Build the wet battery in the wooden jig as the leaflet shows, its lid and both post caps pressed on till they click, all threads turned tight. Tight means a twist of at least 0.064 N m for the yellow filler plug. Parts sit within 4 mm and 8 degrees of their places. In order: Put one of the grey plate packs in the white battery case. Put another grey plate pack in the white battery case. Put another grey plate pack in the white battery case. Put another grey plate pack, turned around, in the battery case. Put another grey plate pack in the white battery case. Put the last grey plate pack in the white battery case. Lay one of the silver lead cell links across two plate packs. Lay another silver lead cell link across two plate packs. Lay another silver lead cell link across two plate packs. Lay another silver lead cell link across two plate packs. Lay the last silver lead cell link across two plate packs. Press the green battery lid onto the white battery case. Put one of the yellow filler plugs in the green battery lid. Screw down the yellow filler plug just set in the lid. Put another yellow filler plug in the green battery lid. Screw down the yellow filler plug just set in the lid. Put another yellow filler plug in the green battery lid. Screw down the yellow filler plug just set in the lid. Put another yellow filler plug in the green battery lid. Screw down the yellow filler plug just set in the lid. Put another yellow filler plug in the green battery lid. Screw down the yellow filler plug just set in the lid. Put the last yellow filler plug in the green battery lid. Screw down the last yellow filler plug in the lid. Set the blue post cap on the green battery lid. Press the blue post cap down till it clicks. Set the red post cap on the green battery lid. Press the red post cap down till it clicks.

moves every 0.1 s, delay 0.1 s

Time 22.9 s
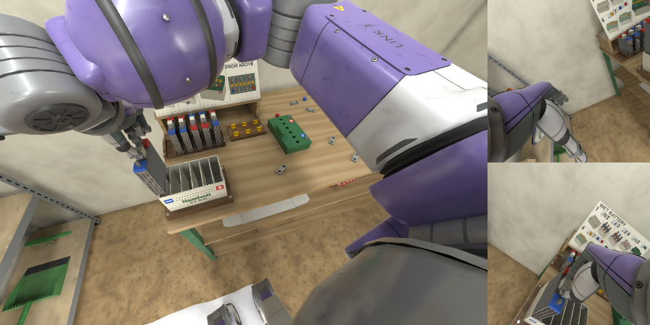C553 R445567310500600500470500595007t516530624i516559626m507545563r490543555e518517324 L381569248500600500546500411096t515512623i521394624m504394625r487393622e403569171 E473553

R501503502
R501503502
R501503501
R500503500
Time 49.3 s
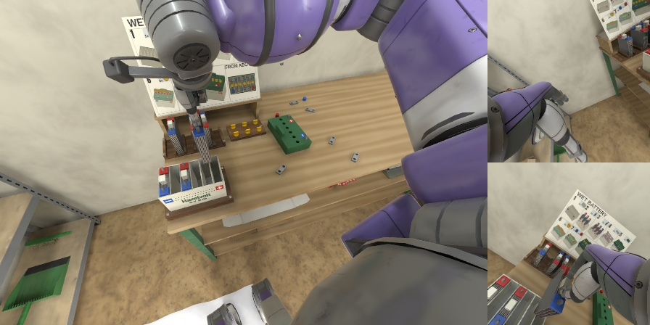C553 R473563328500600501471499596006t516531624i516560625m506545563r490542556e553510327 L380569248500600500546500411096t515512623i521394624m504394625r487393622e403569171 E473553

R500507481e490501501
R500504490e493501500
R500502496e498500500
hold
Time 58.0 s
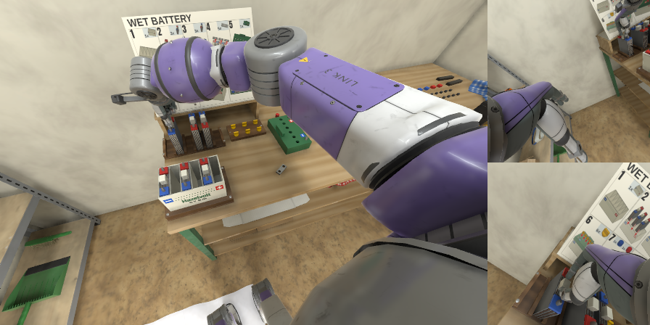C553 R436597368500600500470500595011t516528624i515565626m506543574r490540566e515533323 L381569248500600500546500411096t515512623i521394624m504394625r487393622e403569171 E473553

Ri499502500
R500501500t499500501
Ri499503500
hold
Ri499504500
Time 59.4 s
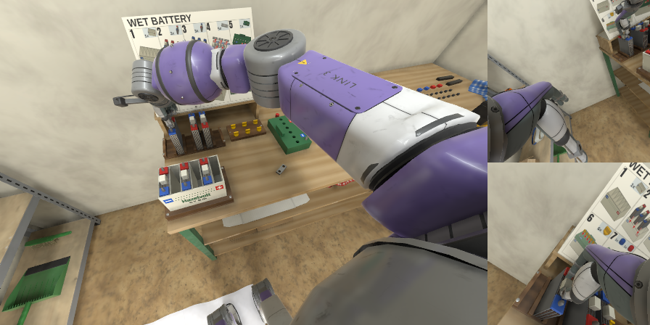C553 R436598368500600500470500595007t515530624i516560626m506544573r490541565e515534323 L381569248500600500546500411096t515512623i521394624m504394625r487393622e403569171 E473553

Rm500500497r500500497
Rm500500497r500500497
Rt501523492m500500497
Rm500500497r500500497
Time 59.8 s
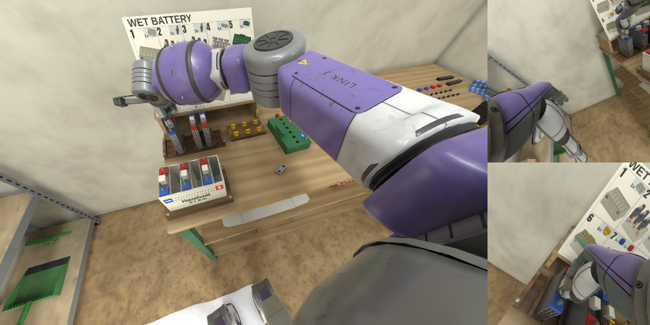C553 R436598368500600500470500595006t517530624i519559626m507544569r490540561e515534323 L381569248500600500546500411096t515512623i521394624m504394625r487393622e403569171 E473553

R499498500
R499496500m500500497r500501497
R500493500
R500491500t501523492m500500497r500501498
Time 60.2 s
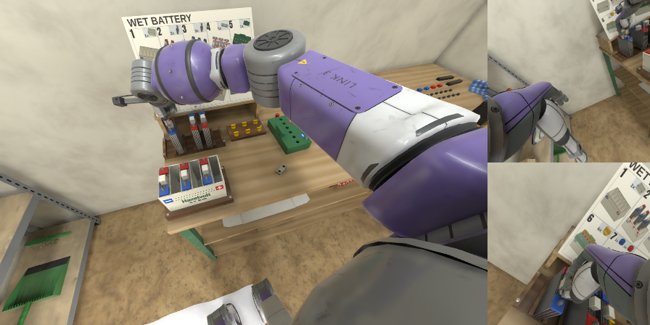C553 R436598368500600500470500595006t516531624i519560626m507544566r490541558e515533323 L381569248500600500546500411096t515512623i521394624m504394625r487393622e403569171 E473553

R500492500
hold
R500495500m500501499r500501499
hold
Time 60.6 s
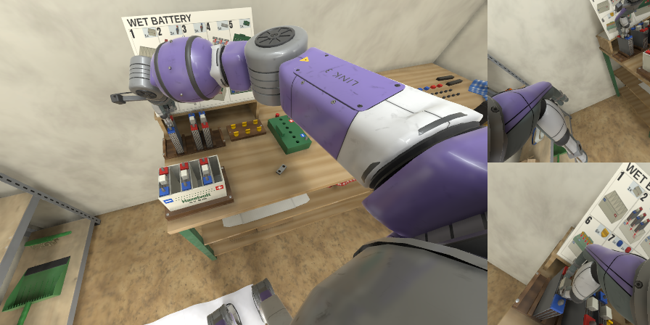C553 R436596368500600500470500595006t516531624i519560626m507544563r490542557e515533323 L381569248500600500546500411096t515512623i521394624m504394625r487393622e403569171 E473553

hold
hold
R500501499t502522492r500501500
R500503499
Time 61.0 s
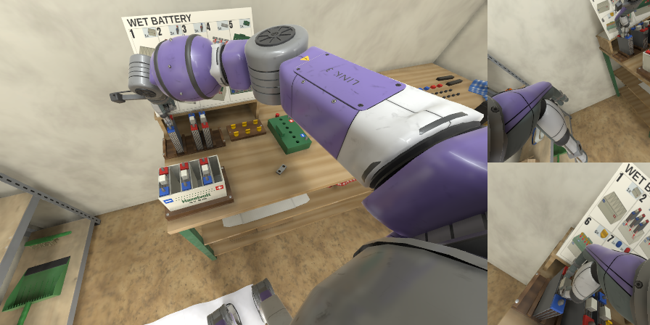C553 R436595368500600500470500595007t516531624i519560626m507545563r490543556e515532323 L381569248500600500546500411096t515512623i521394624m504394625r487393622e403569171 E473553

R500504500
R500503500
hold
R500499499
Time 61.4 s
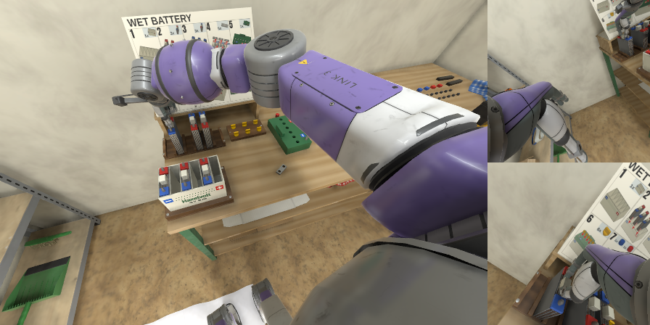C553 R436598368500600500470500595007t516531624i519560626m507545563r490543556e515533323 L381569248500600500546500411096t515512623i521394624m504394625r487393622e403569171 E473553

Rt503522492
hold
R500500500t502517495i500482493
Rt500506498i499494498
Rt500499500i500501500
Rt500499500i501501500
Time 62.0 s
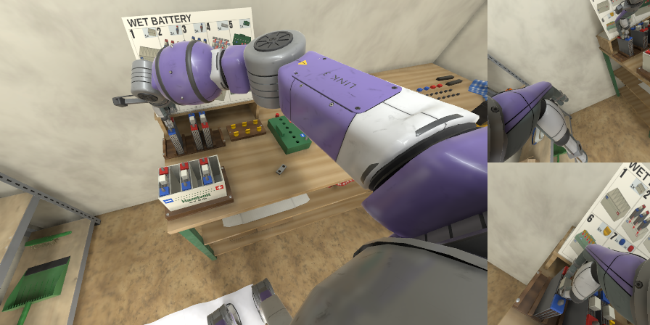C553 R436598368500600500470500595007t516530624i518560626m507545563r490543556e515534323 L381569248500600500546500411096t515512623i521394624m504394625r487393622e403569171 E473553

Rt500499500i501502500
Rt500498500i500502500
Rt500497500i500503500
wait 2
Rt500497500
Rt501496500
hold
Rt501495500
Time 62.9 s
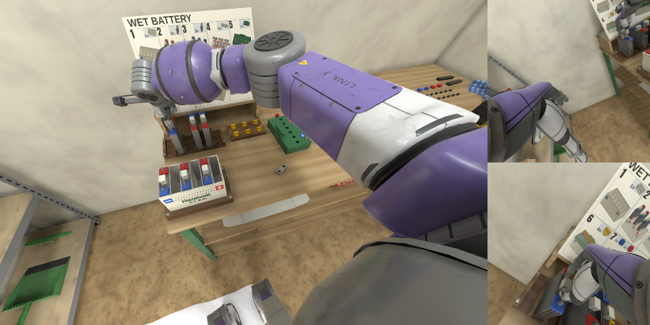C553 R436598368500600500470500595011t516528624i519564626m507545563r490543556e515534323 L381569248500600500546500411096t515512623i521394624m504394625r487393622e403569171 E473553

Ri500502500
Rt500495501
Rt499498501i497498499m500499512r500497510
R500501499t498501501i496497500
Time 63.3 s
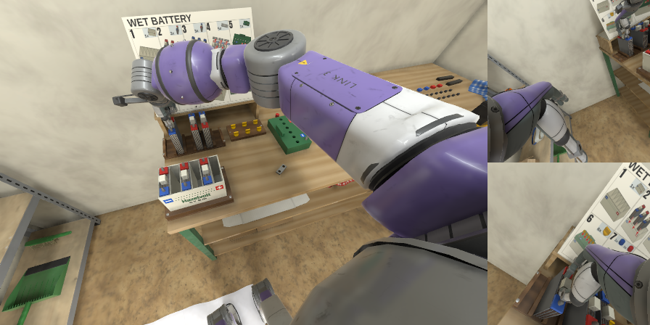C553 R436598368500600500470500595012t517527623i519564626m507545563r490543556e515534323 L381569248500600500546500411096t515512623i521394624m504394625r487393622e403569171 E473553

Rt498502501
R500502500t499503501
Rt500503500i500500499
Rt500503499i501493498m500500499
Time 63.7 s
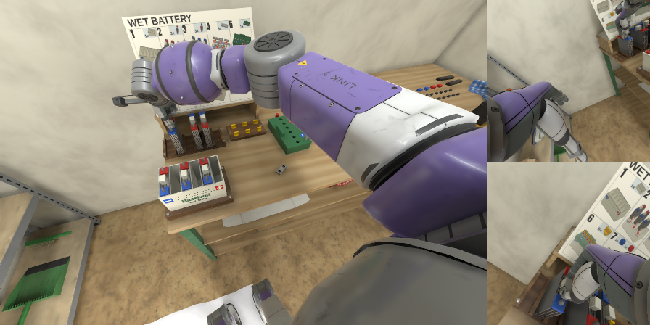C553 R436598368500600500470500595008t515530624i515563626m507544575r490540566e515534323 L381569248500600500546500411096t515512623i521394624m504394625r487393622e403569171 E473553

Rt501511496i503485495m500500497r500500498
R500498500t502518493i504478492r500500497
R500496500t502520493i504477491m500500497
R500493500m500500497r500500497
R500490500m500500497r500500497
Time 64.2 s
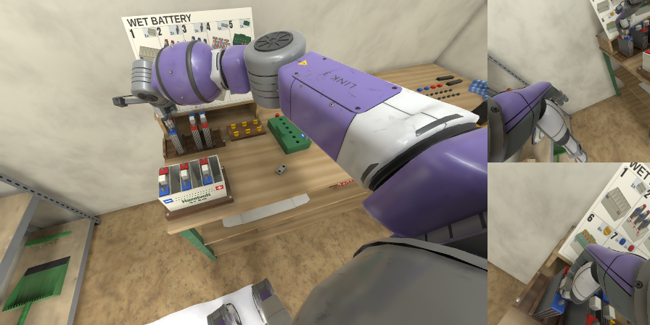C553 R436598368500600500470500595006t516531624i517560625m507544572r490540563e515534323 L381569248500600500546500411096t515512623i521394624m504394625r487393622e403569171 E473553

Ri502479492m500500497
R500494500m500500497r500500497
R500495500
Rt502521493i504480492m500500497r500501497
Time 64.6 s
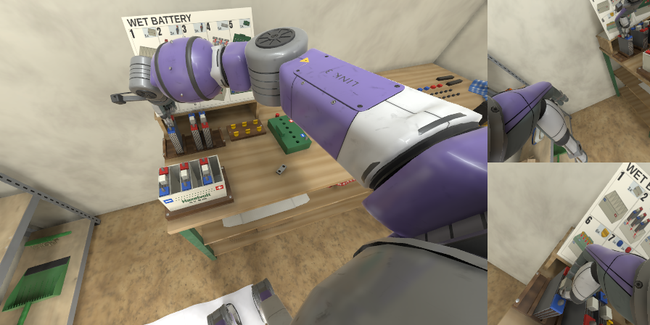C553 R436596368500600500470500595006t516531624i515560625m507544568r490541560e515533323 L381569248500600500546500411096t515512623i521394624m504394625r487393622e403569171 E473553

hold
hold
R500495499m500501497r500501499
R500492499500499500500e501493501
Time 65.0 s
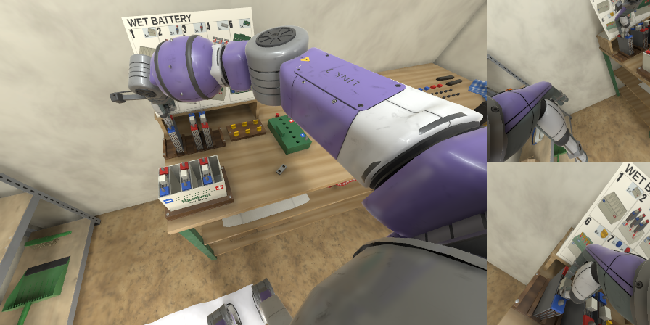C553 R436595368500600500470500595006t516531624i518560626m507544565r490541557e515533323 L381569248500600500546500411096t515512623i521394624m504394625r487393622e403569171 E473553

R501487497500495500500e506490503
R502484494500491500500e511490505
R503479490500485500500e518488507
R505478486500478500500e524488509
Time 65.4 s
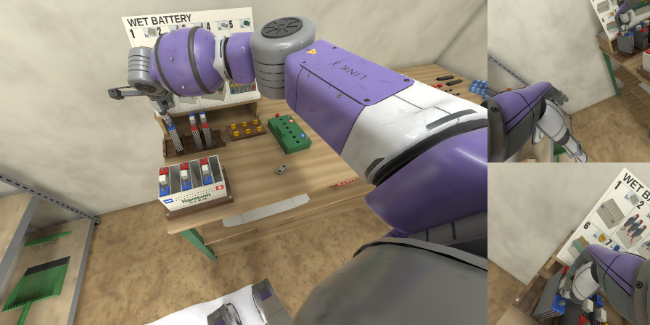C553 R436591367500600500464500593007t516531624i518560626m507545563r490542556e518529324 L381569248500600500546500411096t515512623i521394624m504394625r487393622e403569171 E473553

R505478483499472500500e528489508
R506480480499469500500e528491507
R506480479500467500500t503521492r500501499e527493505
R507481477499465500500e524497504
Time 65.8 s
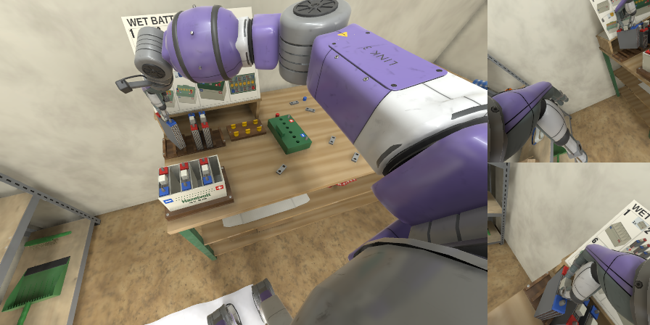C553 R438583360500600500431500573007t515531624i518560626m507545563r490542556e529525327 L381569248500600500546500411096t515512623i521394624m504394625r487393622e403569171 E473553

R507481477499464501500e520499503
R507483478499464501500e514502502
R506482478499464500500e509504501
R506482478499465500500t504521493e503505501
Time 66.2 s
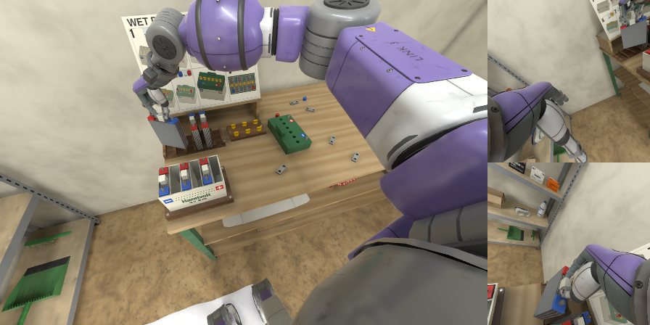C553 R441576351500600501404500529007t516531624i518560626m507545563r490543556e538524329 L381569248500600500546500411096t515512623i521394624m504394625r487393622e403569171 E473553

R506483477499464500500e498506500
R506481477499464500500e493504499
R506483477499465500500e488502498
R507485477499465499500e485501498
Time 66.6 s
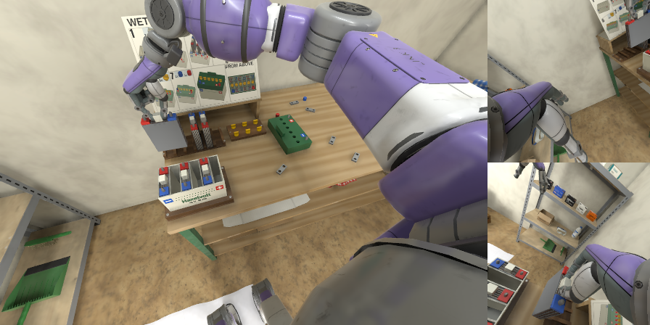C553 R444569341499600501403500477007t517531624i518560626m507545563r490543555e537526329 L381569248500600500546500411096t515512623i521394624m504394625r487393622e403569171 E473553

R506484477499465499500e481499497
R506486477499464499500e478498496
R506487477499464500500e477496495
R507490477500465499500e477497494
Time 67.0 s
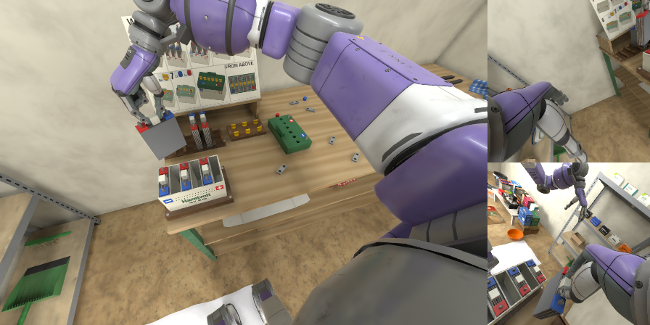C553 R447563332500600500427500431007t517531624i518560626m507545562r490543555e530526328 L381569248500600500546500411096t515512623i521394624m504394625r487393622e403569171 E473553

R507492477500465499500e476497493
R506494478499465499500e475496492
R506496478500465499500e478497491
R506498478500466499500e479497491
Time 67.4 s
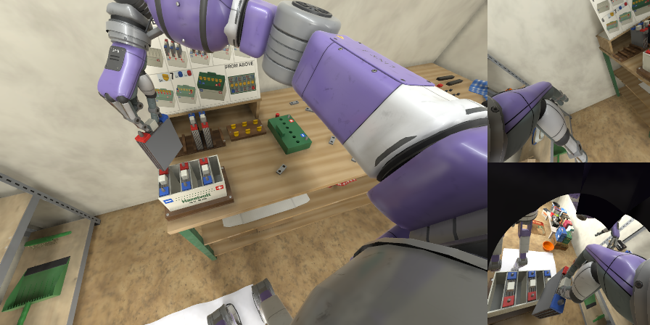C553 R449560322499600500471500404007t517531624i518560626m507545562r490543555e521525325 L381569248500600500546500411096t515512623i521394624m504394625r487393622e403569171 E473553

R506500480500470500500e483493493
R505503483500473499500e487492493
R504504487500480499500e491492495
R503505492500487500500e494493497
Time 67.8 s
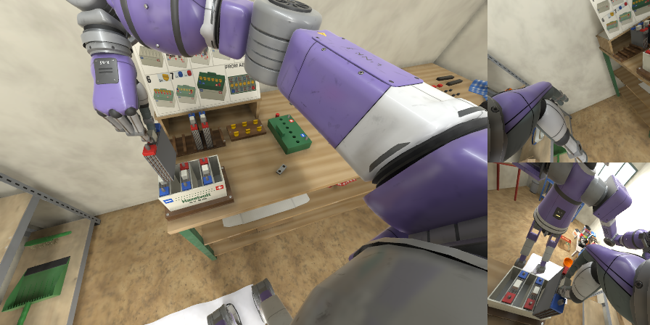C553 R452561314500600500516500401007t517531624i518560626m507545562r490543555e514523323 L381569248500600500546500411096t515512623i521394624m504394625r487393622e403569171 E473553

R502504496500493500500t504521492e498496498
R501503498500497500500e498499499
Re499500500
hold
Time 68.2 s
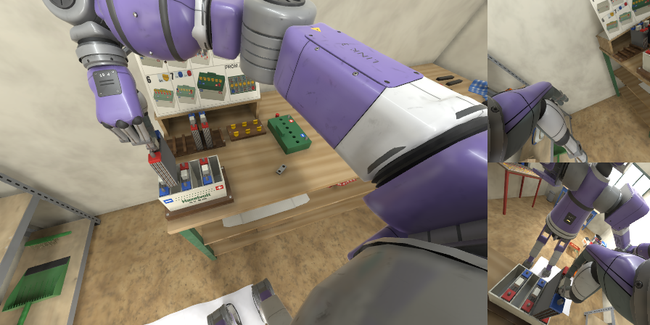C553 R452564312500600500529500404007t518531624i518560626m507545563r490543555e512522322 L381569248500600500546500411096t515512623i521394624m504394625r487393622e403569171 E473553

hold
hold
hold
hold
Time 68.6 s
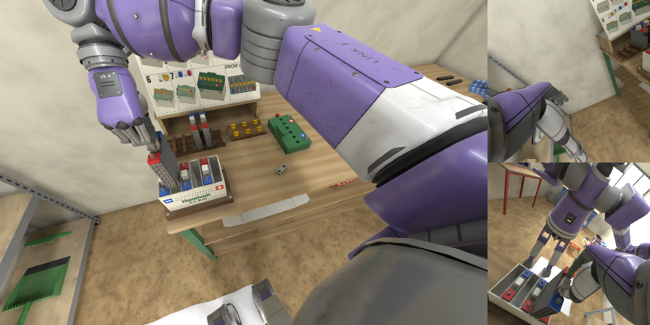C553 R452564312500600500529500404007t519531624i518560626m507545562r490543555e512522322 L381569248500600500546500411096t515512623i521394624m504394625r487393622e403569171 E473553

hold
Re500494500
Re500484499
Rt500521492e500477497
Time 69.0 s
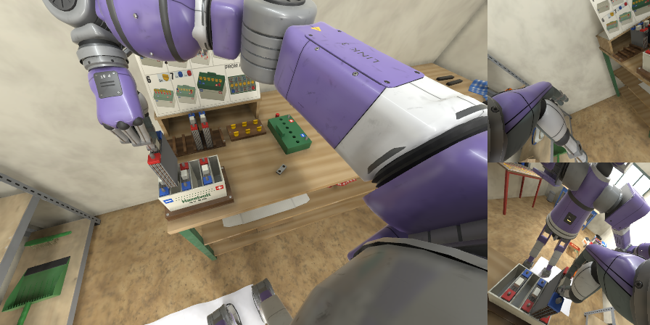C553 R452564312500600500529500404007t519531624i518560626m507545563r490543555e512522322 L381569248500600500546500411096t515512623i521394624m504394625r487393622e403569171 E473553

Re499474495
Re497475494
R500498499e496476493
Re495477492
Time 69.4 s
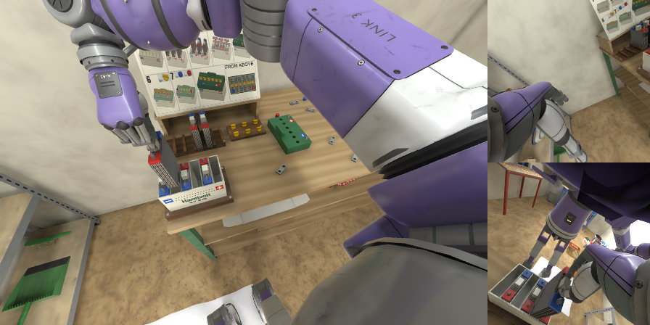C553 R452564312500600500529500404007t518531624i518560626m507545562r490543555e512512320 L381569248500600500546500411096t515512623i521394624m504394625r487393622e403569171 E473553

Re496478491
hold
hold
hold
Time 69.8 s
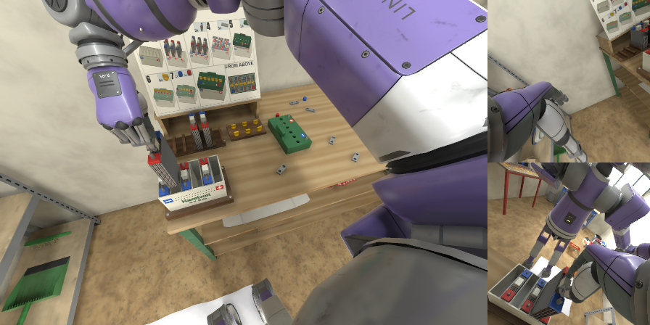C553 R452564311500600500529500404007t518531624i518560626m507545562r490543555e510504317 L381569248500600500546500411096t515512623i521394624m504394625r487393622e403569171 E473553

hold
hold
hold
R500500500
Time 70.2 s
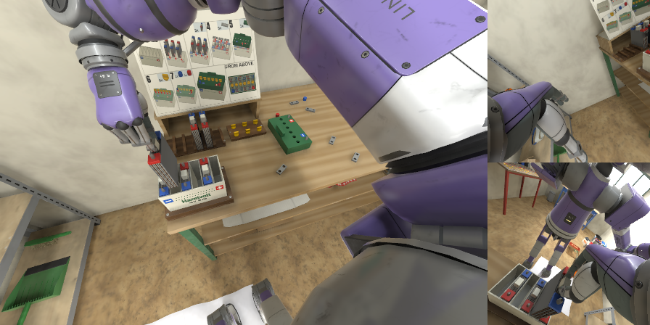C553 R452564311500600500529500404007t518531624i518560626m507545562r490543555e510504317 L381569248500600500546500411096t515512623i521394624m504394625r487393622e403569171 E473553

R500503499500499499500
R500504499
R500504498500499500500
R500503498
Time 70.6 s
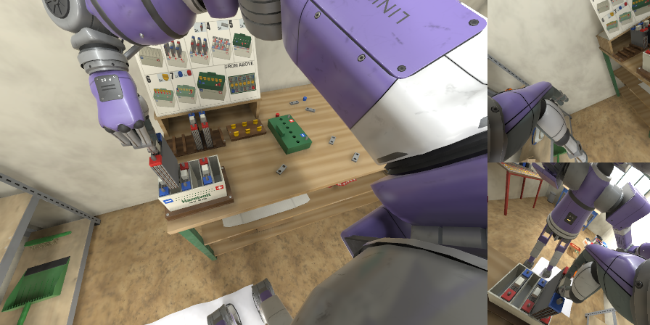C553 R452566311500600500530500405007t518531624i518560626m507545562r490543555e510505317 L381569248500600500546500411096t515512623i521394624m504394625r487393622e403569171 E473553

R500503499500499500500
R500503499e500509503
R500504499501499500500e501510504
R500504500e501506502
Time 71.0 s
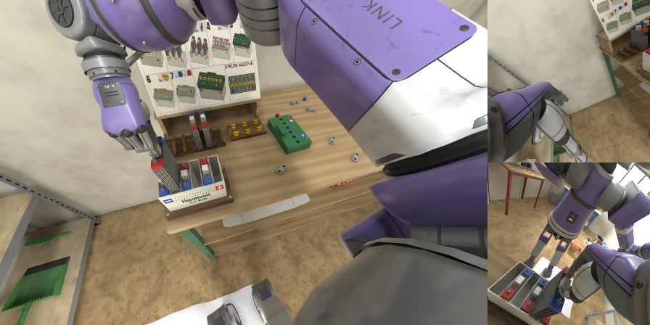C553 R452568311500600500531500405007t518531624i518560626m507545562r490543555e510508318 L381569248500600500546500411096t515512623i521394624m504394625r487393622e403569171 E473553

R500504500
R500503500
R500503499
R500502499
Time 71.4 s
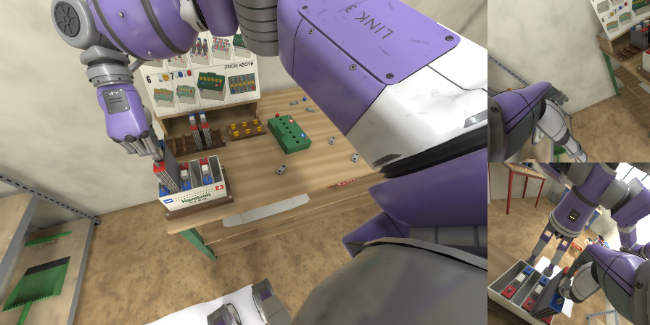C553 R452571311500600500532500405007t518531624i518560626m507545563r490543555e510510319 L381569248500600500546500411096t515512623i521394624m504394625r487393622e403569171 E473553

hold
hold
hold
R501505500e501511504
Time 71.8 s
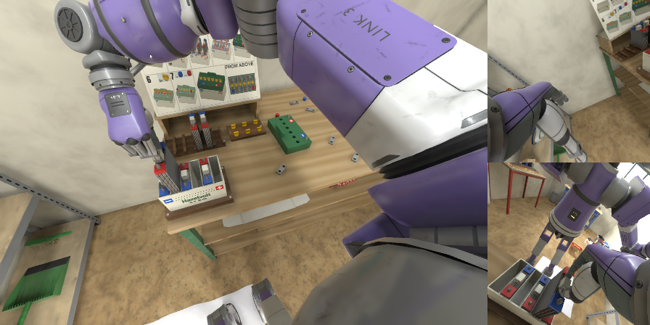C553 R452572311500600500532500405007t518531624i518560626m507545563r490543555e510511319 L381569248500600500546500411096t515512623i521394624m504394625r487393622e403569171 E473553

R501515501e502520506
R501528501e500523505
R500535501e497520502
R501540501e496523501
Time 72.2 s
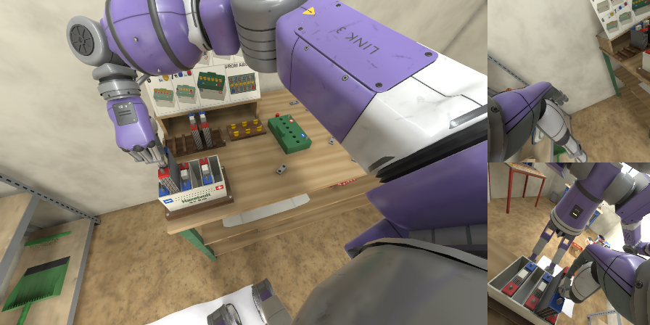C553 R452579311500600500532500405007t518531624i518560626m507545562r490543555e510518320 L381569248500600500546500411096t515512623i521394624m504394625r487393622e403569171 E473553

R501538501e496522500
R501529501e497515499
R501517500e498508499
R501506500e499502500
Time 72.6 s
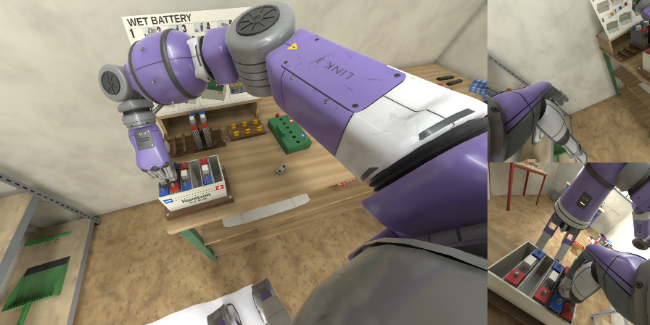C553 R453596311500600500532500405007t518531624i518560626m507545562r490543555e509527320 L381569248500600500546500411096t515512623i521394624m504394625r487393622e403569171 E473553

hold
hold
hold
R500498500
hold
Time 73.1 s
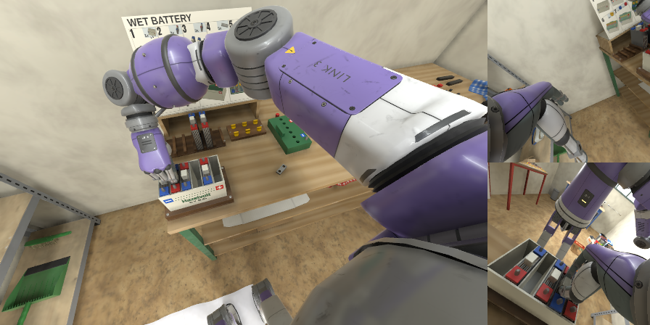C553 R453597312500600500532500405007t518531624i518560626m507545562r490543555e509527320 L381569248500600500546500411096t515512623i521394624m504394625r487393622e403569171 E473553

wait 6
Rt501520493
R500500500t500510497i500490497
Rt500499500i500501500
hold
Rt500499500i500502500
Rt500499500i500502500
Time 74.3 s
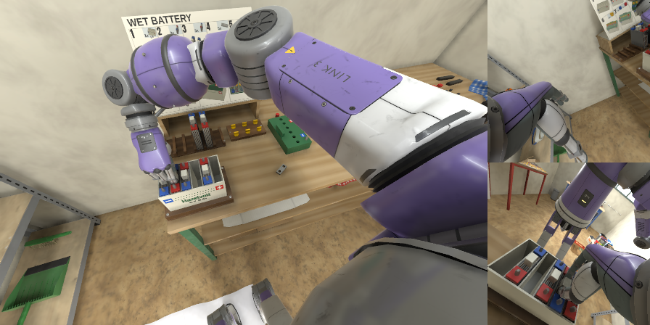C553 R453597312500600500532500405010t518529624i518562626m507545562r490543555e508527320 L381569248500600500546500411096t515512623i521394624m504394625r487393622e403569171 E473553

Rt500498500i500502500
hold
Rt500498500
R500498500t500498500
R500496500i500502500
R500490501499502500500i500501500
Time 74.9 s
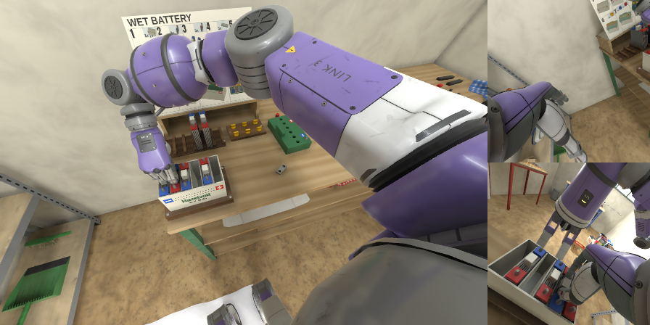C553 R453596312500600500532500405012t518527624i518564626m507545562r490543555e509527320 L381569248500600500546500411096t515512623i521394624m504394625r487393622e403569171 E473553

R500483502499504500500t499501500i499502500m500499505r500498504
R500480506500508500500t498502500i498501499m500498507r500497506e511495505
R501483509500513500500t497502500m500499508r500497507e514497507
R501488514500520500500i499500500m499500506r500499506
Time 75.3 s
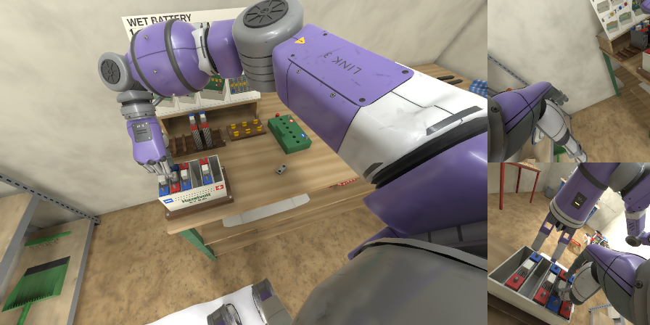C553 R453589313500600500523500403012t517528624i516565625m507543568r490541560e511525322 L381569248500600500546500411096t515512623i521394624m504394625r487393622e403569171 E473553

R500492518500526500500i499500500m500500502r500500504
R501497521500531500500m500500502r500500503
R501499525500537500500m500500502e529497509
R501499526500538500500r500500501e530494508
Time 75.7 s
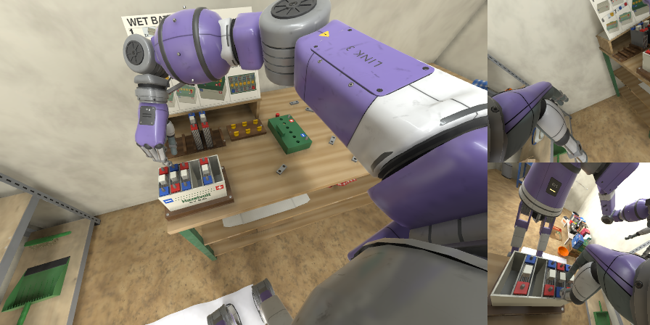C553 R453587321500600500482500402011t515529624i515566625m507543572r490540565e520524325 L381569248500600500546500411096t515512623i521394624m504394625r487393622e403569171 E473553

R501500527500539500500m500500502e531494507
R501501526500540500500m500500501e531495506
R500499526501539501500e528490504
R501500527500539501500e525488502
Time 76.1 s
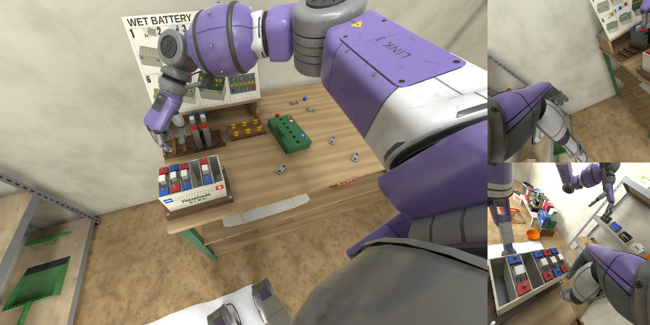C553 R453587333501600500431500428011t515529624i515566625m507543574r490540566e532522328 L381569248500600500546500411096t515512623i521394624m504394625r487393622e403569171 E473553

R501501527500539500500e521485500
R500499527501539500500e516480498
R501500526500539500500e510482498
R501499527500540501500e506479496
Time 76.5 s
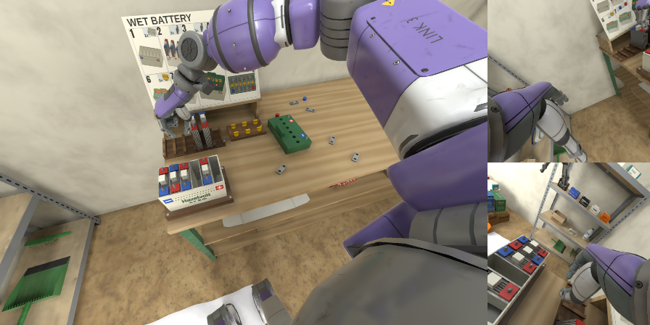C553 R454587344501600500403501478011t515529624i515566625m507543574r490540566e541516328 L381569248500600500546500411096t515512623i521394624m504394625r487393622e403569171 E473553

R501500527500540500500e498478495
R500500526500540500500e485472492
R499501524500539500500
R499498525501537500500e462464482
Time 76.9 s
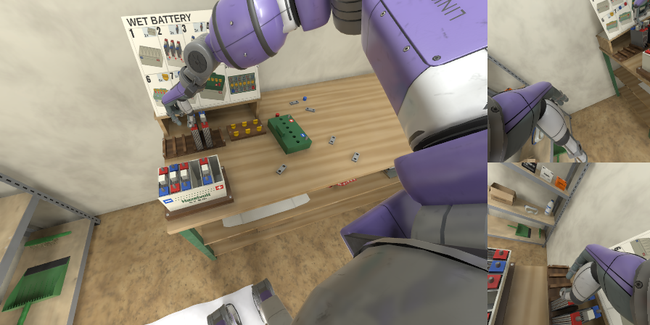C553 R454587356500600499406500535011t515529624i515566625m507543574r490540566e540506326 L381569248500600500546500411096t515512623i521394624m504394625r487393622e403569171 E473553

R500499523501533499500e472481487
R500500521501531500500e481495494
R501501522501533500500e487507500 Le500501501
R500501523501534500500e490516504
